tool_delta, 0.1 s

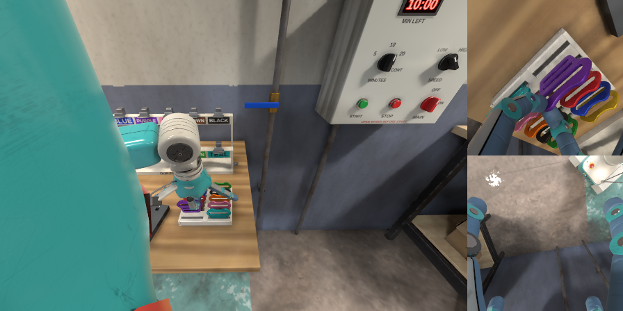R 503 -64 -1, 0 100 0, -58 0 82, 126, tips 0 -73 123, 72 0 123, 0 72 123, -72 0 123. L -95 359 307, -1 98 20, -100 -1 0, 126, tips 0 101 104, 6 0 123, 0 -98 106, -6 0 123. Base. Head 55 35. Camera 455, 0 57 82, 100 0 0

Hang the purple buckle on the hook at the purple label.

R500500500t500500500m500500500 L484506465500500500500t500500500i482500488m500499499r517500488 B500500500
